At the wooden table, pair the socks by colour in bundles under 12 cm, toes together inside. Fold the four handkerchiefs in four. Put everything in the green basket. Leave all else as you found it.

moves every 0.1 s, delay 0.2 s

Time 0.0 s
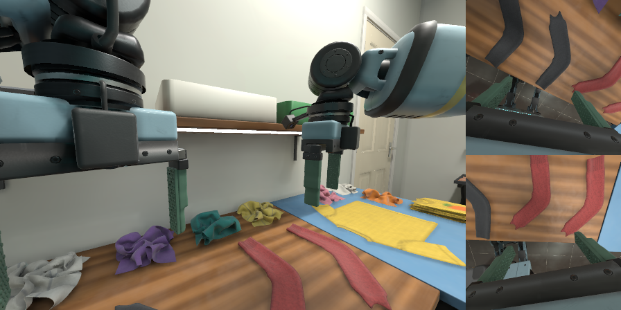C506 R540526318500600500571500571110e606495287 L472527281501600500571499571110e431508225 E456506

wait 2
R500501500 L500501500
Re501497501 Le499499500
hold
Re502494501 Le498496499
Re503493501 Le497495499
Re503491501 Le497494498
Re503491502 Le496495499
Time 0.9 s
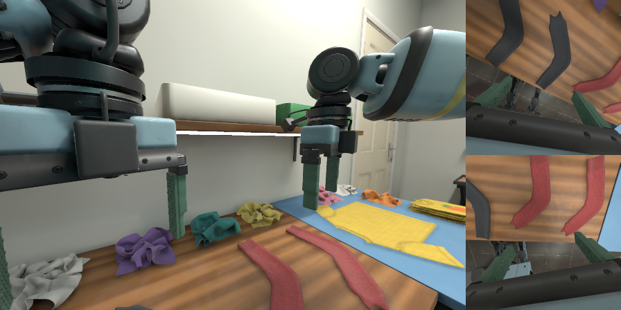C506 R540529319500600500571500571110e607496287 L471530281501600500571499571110e429509226 E456506

Re503490502 Le496494499
Re503489502 L499501501e496493498
Re504488502 Le496492498
Re504487503 Le496491498
R500501500e504487503 Le496491498
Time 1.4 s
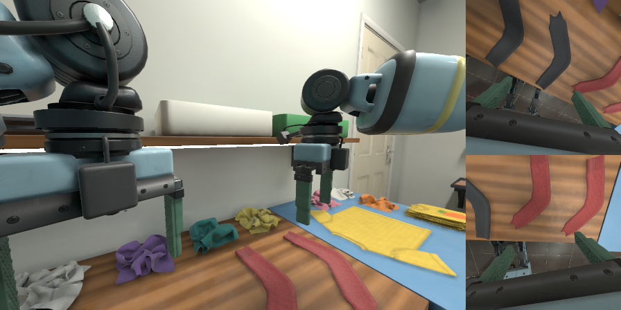C506 R538537321501600500571500571110e607498290 L469538283501600500571499571110e425513227 E456506

Re503486503 Le496491498
Re503485503 Le496490498
Re503484503 Le497489498
Re502484504 Le497490498
Re502484504 L500501500e497490498
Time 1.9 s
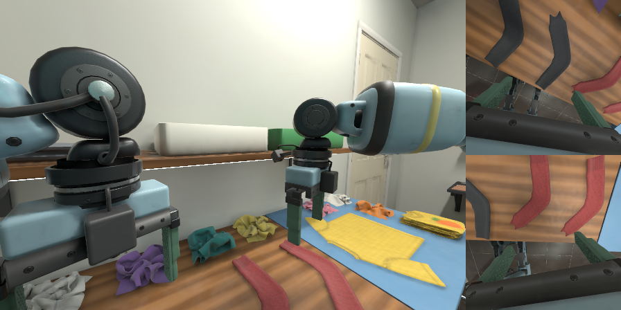C506 R535548323500600500571500571110e606501294 L467549286501600500571499571110e421519228 E456506

Re502484504 Le497489498
Re502484504 Le497489498
Re501484504 Le498489498
Re501485504 Le498490499
Re501485505 Le498490499
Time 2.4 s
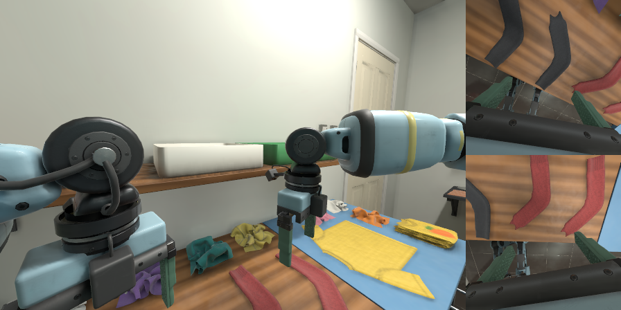C506 R533560326500600500571500570110e605504299 L464561288501600500571499571110e417525229 E456506

Re500484505 Le498489499
Re500484505 Le498489499
R500501500e499484505 Le499489499
Re499485505 Le499489499
Re499485505 Le499490499
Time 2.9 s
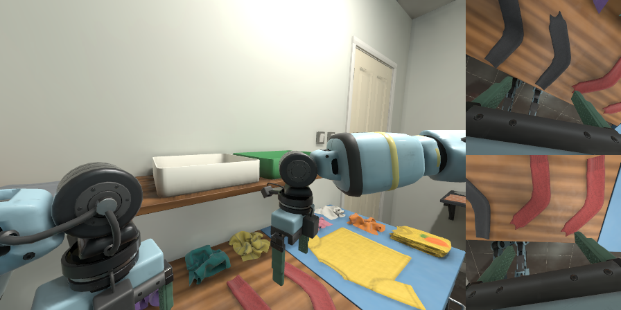C506 R531572328500600500571500570110e603507304 L462573291501600500571499571110e413531231 E456506

Re499484506 Le499489499
Re498483506 Le500488499
Re497483506 Le500488498
Re497484506 Le500489498
Re497484506 Le501489498
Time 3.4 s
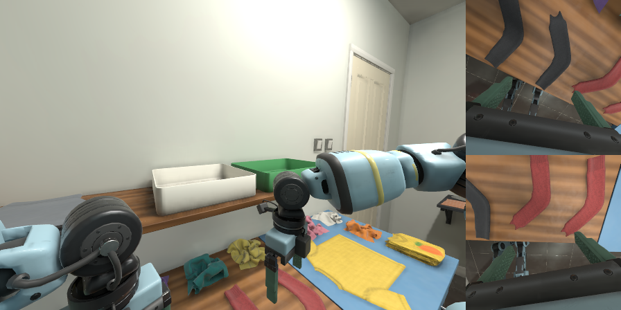C506 R528584331500600500571500570110e600510309 L460585293501600500571499571110e411537233 E456506

Re496483506 Le502488498
Re496483507 Le502487498
Re496484507 Le503488498
R500499500e496486505 Le503490498
Re496489504 Le503491498
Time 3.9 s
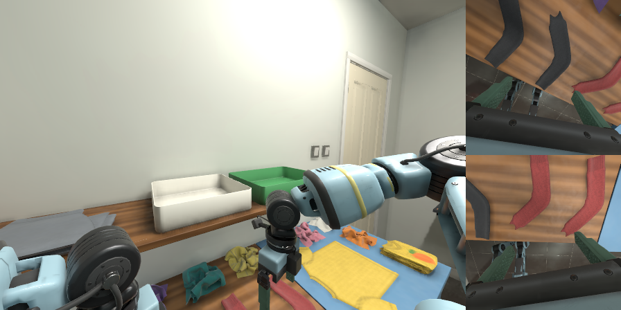C506 R525597334500600500571500570110e594513316 L457597296501600500571499571110e408543235 E456506

Re497490504 Le503492498
Re497491503 L500498500e503492498
R500499500e497492502 Le503493498
Re498493502 Le502494499
R500498500 L500498500
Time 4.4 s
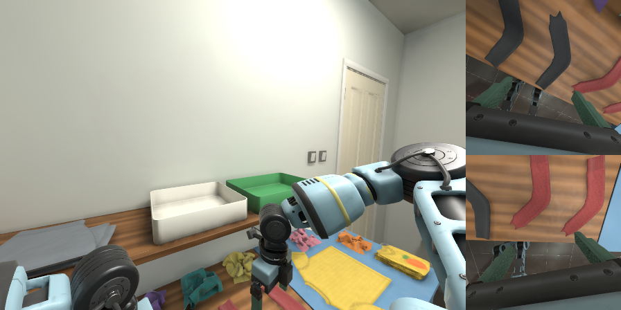C506 R522605337500600500571500570110e589516322 L454606299501600500571499571110e407547237 E456506

Re499496501 Le502496499
hold
hold
hold
hold
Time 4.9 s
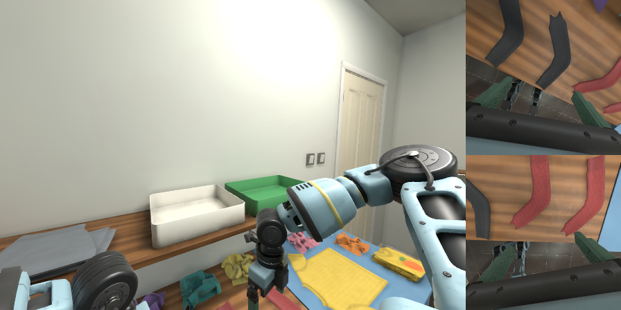C506 R520608338500600500571500570110e587518324 L452609301502600500571499571110e406549238 E456506

hold
hold
hold
B500498499
B499494497
B499489494
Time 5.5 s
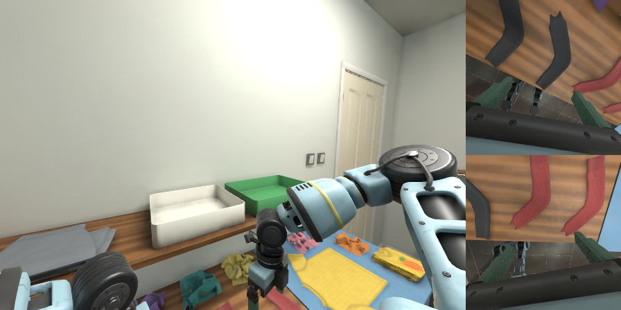C506 R521608338500600500571500570110e588518324 L452609301502600500571499571110e406548238 E456506

B498485491
B498481489
B497477487
B497473485
B496471484
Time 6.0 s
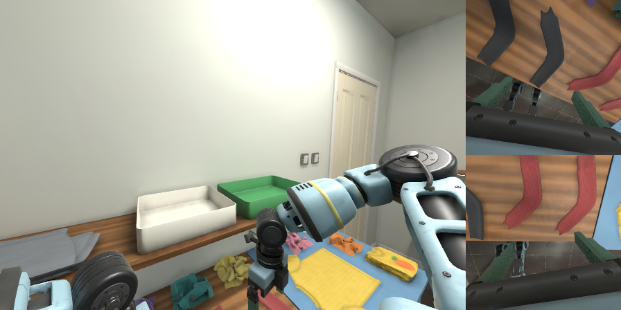C506 R521608338500600500571500570110e590518324 L452609301502600500571499571110e408548239 E456506

B496469482
B496466481
B496464480
B495464480
B495463479
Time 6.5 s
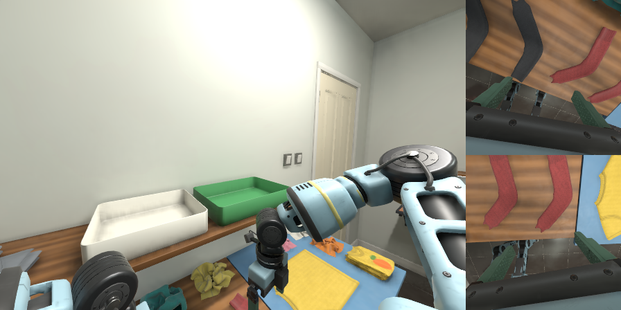C506 R521608338500600500571500570110e590518324 L453609301502600500571499571110e408548240 E456506

B495463479
B496464479
B496465480
B496466481
B496468482
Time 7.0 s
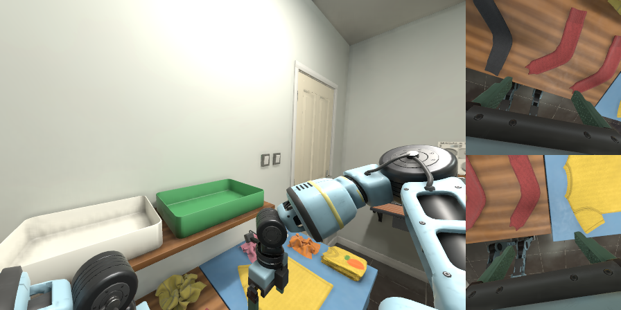C506 R521608338500600500571500570110e590518324 L452609301501600500571499571110e408548240 E456506

B496471483
B497474485
B497477487
B498481489
B498485492
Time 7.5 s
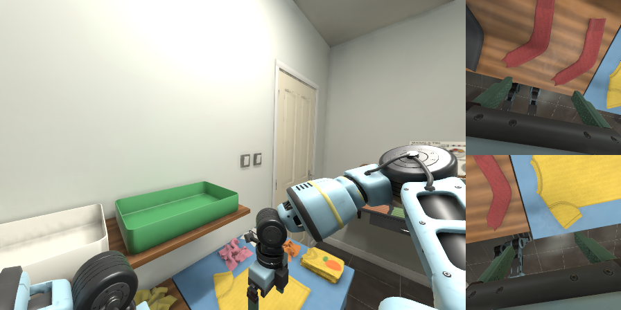C506 R521608338500600500571500570110e589518324 L452609301501600500571499571110e407548239 E456506

B499489494
B499493496
hold
hold
hold
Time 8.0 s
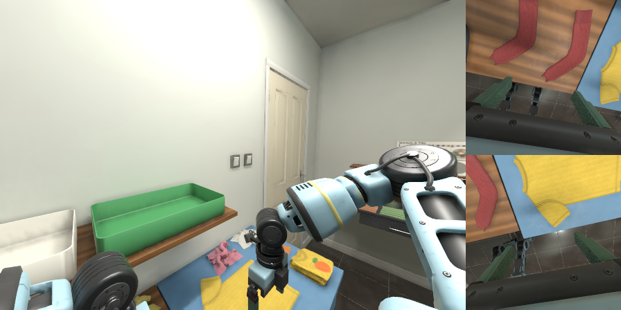C506 R521608338500600500571500570110e587518323 L452609301501600500571499571110e406548237 E456506

E507508
E528530
E557563
E586595
E607618
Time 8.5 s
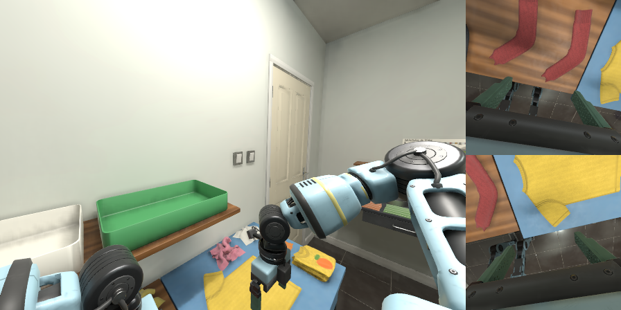C510 R528606336500600500575500566110e594516317 L457607303501600500575499566110e407547243 E459510

E615627
E609619
E588597
E557562
hold
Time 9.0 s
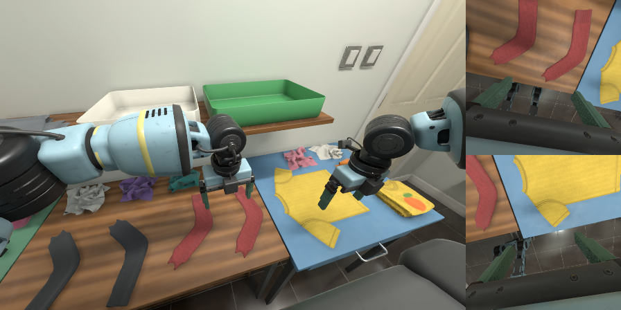C546 R583591306500600500599500515110e628501255 L506592316501600499599499515110e431532293 E492545

hold
hold
hold
hold
hold
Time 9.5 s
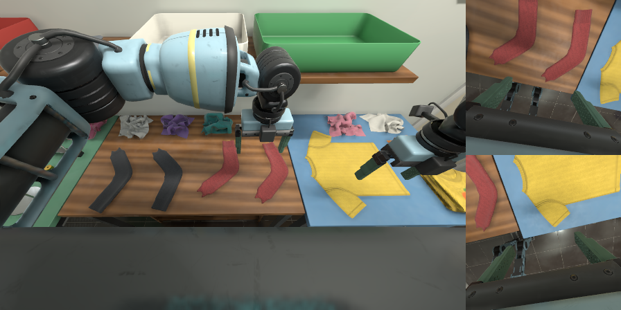C555 R593588296500600500600500500110e631498238 L518589317501600499600499501110e441528304 E500554

hold
L501500499
L502501498499499499500
L504501495497497497500
L507501493496495495500
L510502490494493493500e497503501
L512501486492491492500e496503501
L514500484491489491500e494505501
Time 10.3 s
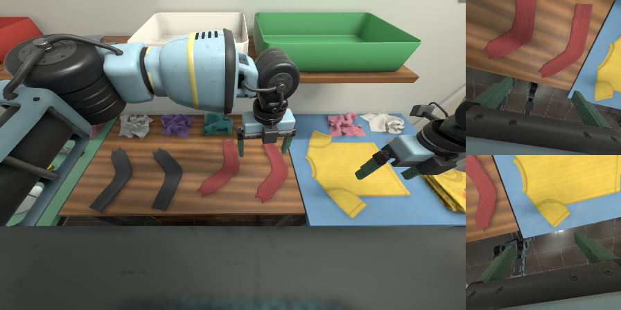C555 R593588296500600500600500500110e631498238 L522589313509599493599492508110e440530304 E500554

L517498482489487490500e494508501
L518497480486485489500e492508501
L520494478483483488500e490509501
L521491478481481488500e490511501
L522486477478479488500e490512501
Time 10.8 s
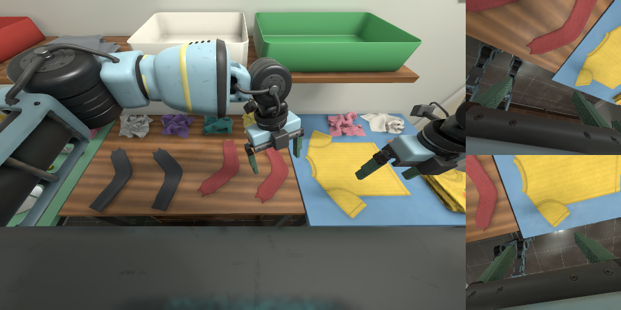C555 R593588295500600500600500500110e631498238 L531588303531592475590479538110e437533305 E500554

L522482479475477488500e488513500
L523478480472476488500e488514500
L522473484469475489500e488514500
L519470488465474490500e487516499
L517465494462473491500e485516498
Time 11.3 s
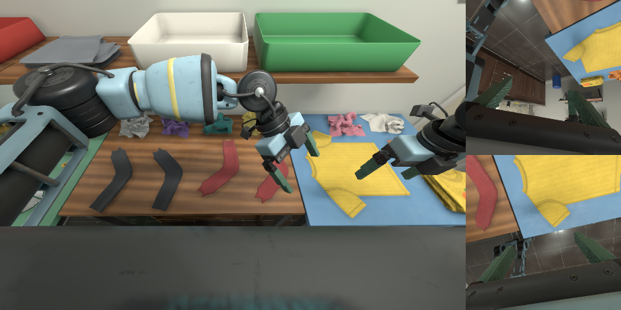C555 R593588295500600500600500500110e631498238 L543577291564564457560494580110e431540305 E500554

L515465500459474492500e486518498
L511466506455475493500e486519498
L507464514452474493500e485518496
L502467522450475494500
L498472528447476494500
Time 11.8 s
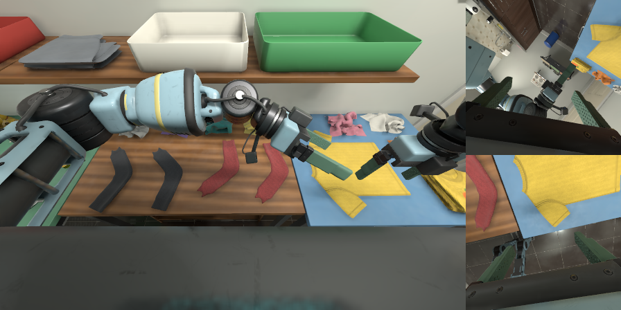C555 R593588295500600500600500500110e631498238 L550557293591519464519558579110e423549304 E500554

L493479533445477494500
L489486537445478494500
L484495540445479493500
L479504542443479492500e484520491
L475514540443480492500
